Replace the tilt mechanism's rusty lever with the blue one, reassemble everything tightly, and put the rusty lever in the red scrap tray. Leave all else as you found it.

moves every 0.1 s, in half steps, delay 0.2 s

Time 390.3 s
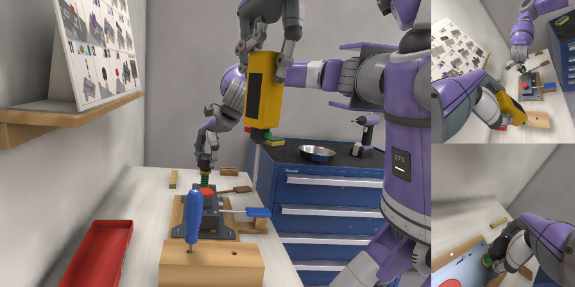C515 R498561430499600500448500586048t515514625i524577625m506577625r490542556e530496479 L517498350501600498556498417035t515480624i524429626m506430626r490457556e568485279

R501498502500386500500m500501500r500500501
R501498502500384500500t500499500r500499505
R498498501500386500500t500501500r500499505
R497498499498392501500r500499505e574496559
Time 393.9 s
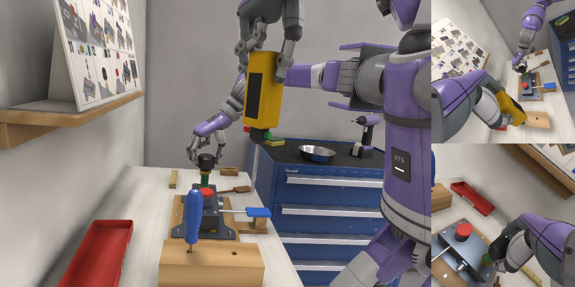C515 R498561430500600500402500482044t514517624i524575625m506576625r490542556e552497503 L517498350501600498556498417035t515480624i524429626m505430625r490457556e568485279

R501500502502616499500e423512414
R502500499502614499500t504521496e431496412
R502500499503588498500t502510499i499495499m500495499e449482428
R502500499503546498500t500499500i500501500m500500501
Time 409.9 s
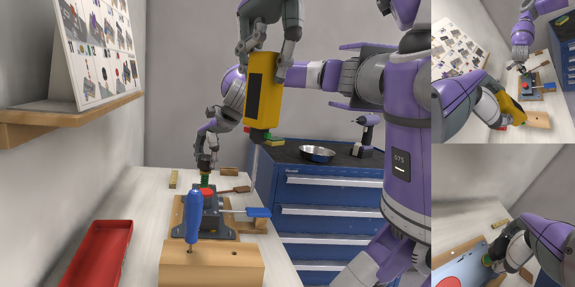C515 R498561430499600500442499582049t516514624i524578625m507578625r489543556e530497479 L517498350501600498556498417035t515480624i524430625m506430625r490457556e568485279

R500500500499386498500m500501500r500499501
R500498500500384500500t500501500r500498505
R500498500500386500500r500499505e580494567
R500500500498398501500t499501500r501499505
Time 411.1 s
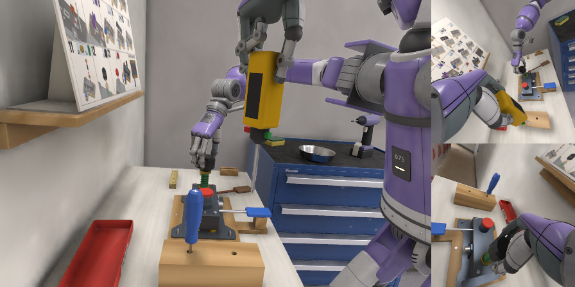C515 R498561430500600501455501411053t515513624i524580625m507580625r490540566e556492505 L518498350501600498556498417035t515480624i524430625m506430625r490457556e568485279

R503500498499402498500
R501498497500390500500
R501500497500384500500
R502500499500404500500t500505500i500495500m500495500
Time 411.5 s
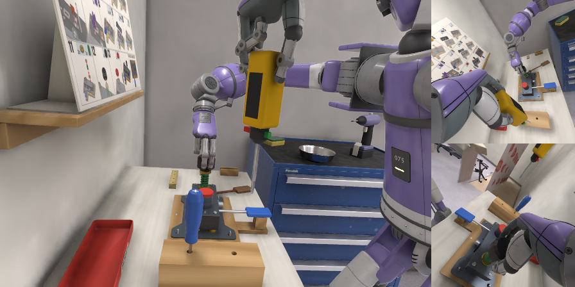C515 R498561430500600500518500402053t515513624i524580625m507580625r490540566e548497499 L518498350501600498556498417035t515480624i524430625m506430625r490457556e568486279

R502500499502444499500
R500500500t499500500i499495500m500495500
R500500500503502501500t498504500i499499500m500499500
R500500500501510502500t499513498i499496499m500497499r500501498
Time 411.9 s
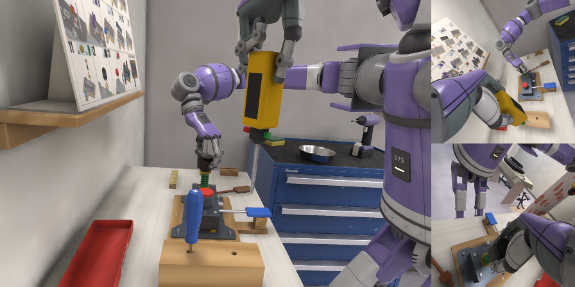C515 R498561429500600500567500426048t517513625i524576626m507576625r490540566e537500488 L517498350501600498556498417035t515480624i524430625m506430625r490457556e568485279

Rt500522496i499492498m499493497r500500497
Rt500523495i499491498m499492497r500500497
Rt501523495i499489498m499489497r500500497
Rr500500497
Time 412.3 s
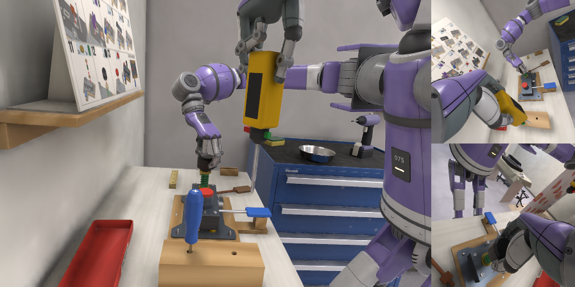C515 R498561430500600500564500423045t516515624i523575625m506576625r490540564e537500488 L517498350501600498556498417035t515480624i524430625m506430625r490457556e568486279

R501500497500520500500t501523496m500490498r500500497
R501500497500564500500r500500497e537492543
R499500498500600500500
R500500500500612500500r500501497
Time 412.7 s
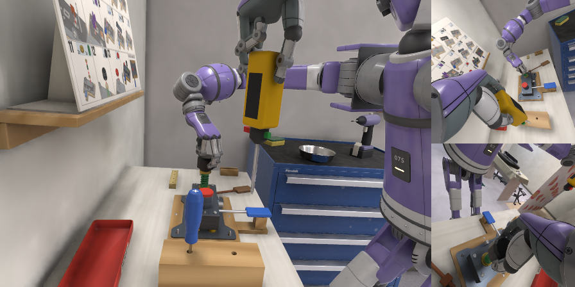C515 R498561430500600500556500417045t516515624i524574625m506575625r490540560e538500489 L517498350501600498556498417035t515480624i524430625m506430625r490457556e568486279

R500500500498610501500e564484554
R498500501498598501500
R497500499498586501500t504523495r500501499
R497500499500584500500
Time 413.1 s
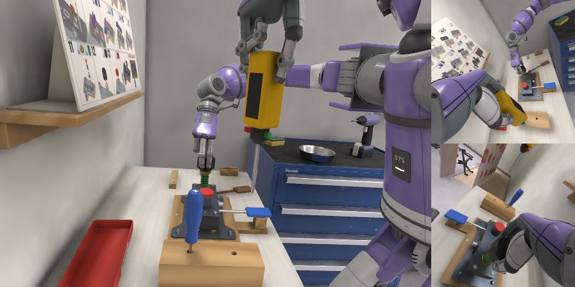C515 R498561429500600501483501402045t513516624i524574625m506575625r490541557e551498501 L518498350501600498556498417035t515480624i524430625m506430625r490457556e568486279

R498500501500580500500t506523495m499489497r500502499
R498500501500580500500
R500500500500490500500t508523496
hold
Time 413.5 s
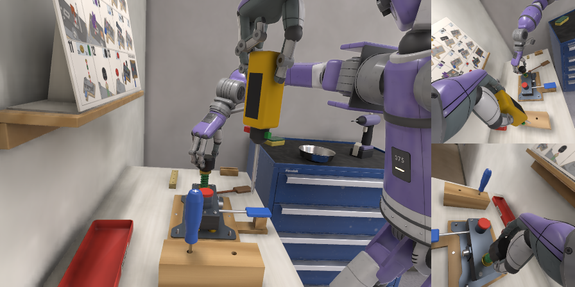C515 R498561429500600501432501427044t512516624i524574625m507576625r490543556e557496506 L517498350501600498556498417035t515480624i524430625m506430625r490457556e568486279

hold
hold
hold
R502500499499514498500
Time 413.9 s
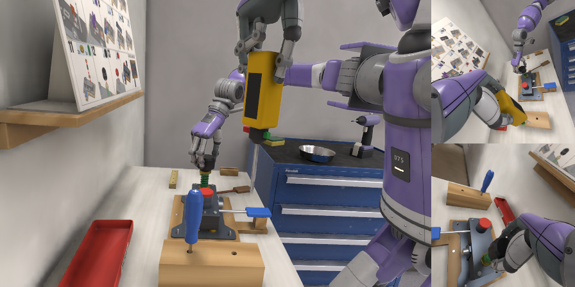C515 R498561430500600501440500420044t518516624i523575625m505575625r490543555e557496506 L517498350501600498556498417035t515480624i524430625m506430625r490457556e568486279

R502500499499528498500t502534490i499483496m500484495r500499501
R502500499500534500500t504544484i498477494m500479492
R502500499500536500500t506544484
R500500500500534500500t509546483i497477494m499477492
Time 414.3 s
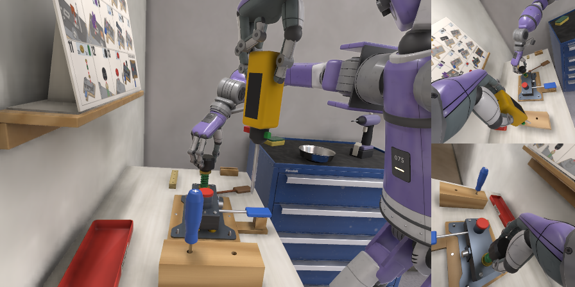C515 R498561429501600500431501428044t514516624i524574625m506575625r490543556e557496506 L517498350501600498556498417035t515480624i524430625m506430625r490457556e568486279

R500500500500534500500r500501500
R498500501500536500500t513546483
R498500501500538500500
R499500503500536500500t514546482m499476491
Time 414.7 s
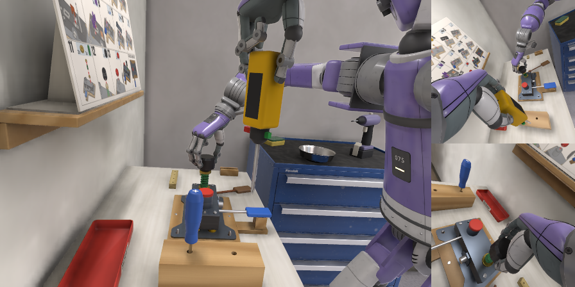C515 R498561429500600500416500446043t510517624i524573625m506576625r490543556e557497506 L518498350501600498556498417035t515480624i524430625m506430625r490457556e568486279

R499500503500536500500
R499500503500536500500
R499500503500536500500t515546482i496477493e481500486
R499500503502528499500
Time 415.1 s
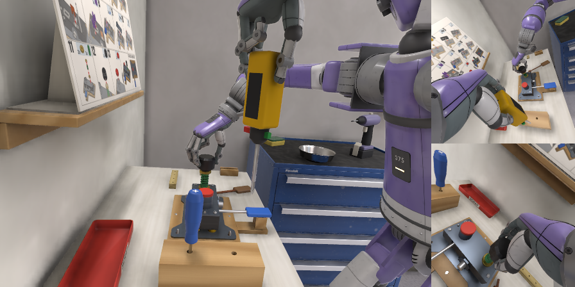C515 R498561429500600500405500468043t511517624i525573625m506576625r490543556e555498504 L517498349501600498556498417035t515480624i524430625m506430625r490457556e568486279

R501500502502520499500
R501498502500516500500t516546481
R501500502500516500500
R502500503500516500500
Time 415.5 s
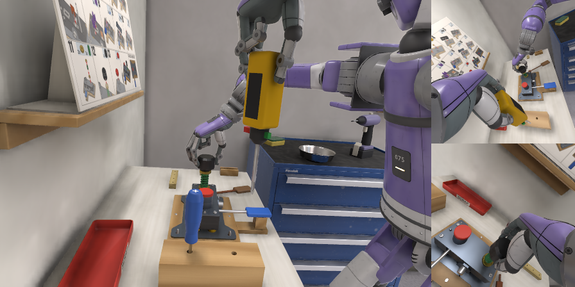C515 R498561429500600500401500483043t511517624i524573625m506576625r490543556e552498502 L517498349501600498556498417035t515480624i524430625m506430625r490457556e568485279

R501498502502516499500t517546481i497476493
R501500502502514499500
R501500502500514500500
R501498502500516500500t518546481
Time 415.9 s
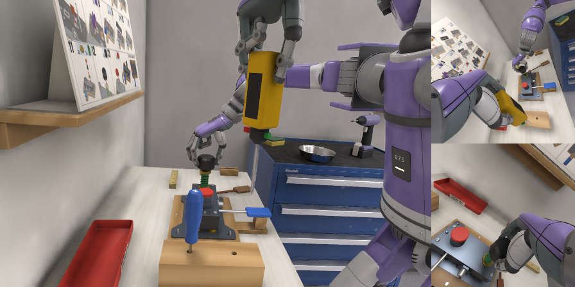C515 R498561429500600500400500491043t512517624i524573625m506576625r490543556e551499501 L517498349501600498556498417035t515480624i524430625m506430625r490457556e568485279

R501500502500516500500
R501500502502516499500
R501498502501516497500
R501500502499516498500
